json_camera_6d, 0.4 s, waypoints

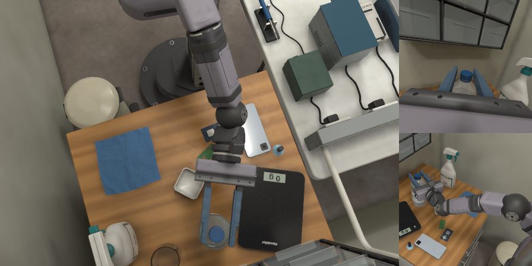R 39 227 749, -12 99 -11, -99 -12 2, 48. Camera 987, 1 -20 -98
{"arm": {"position": [0.039, 0.227, 0.749], "rotation": [-0.007, -0.116, -0.993, -0.993, -0.116, 0.021], "gripper": 0.048}}

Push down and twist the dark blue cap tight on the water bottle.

{"arm": {"position": [0.043, 0.228, 0.751], "rotation": [0.034, -0.112, -0.993, -0.943, 0.325, -0.069], "gripper": 0.048}}
